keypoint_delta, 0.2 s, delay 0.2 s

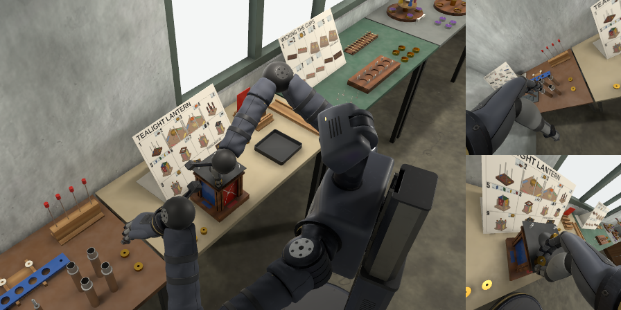R -51 1099 998, 1 100 0, -10 0 100, 16, tips 16 30 125, 24 61 126, 6 62 125, -10 41 56, -22 42 51. L -205 940 640, 0 100 0, 90 0 -44, 96, tips 15 12 123, 21 -106 124, 4 -106 125, -13 -107 122, -28 -104 102. Base. Camera 1287, 0 70 71, 100 0 0

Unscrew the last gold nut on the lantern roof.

R501500501510500520486500478t500514496i498493498m500495498r499502499l500500500 L500500501500500499500500499 B500500500
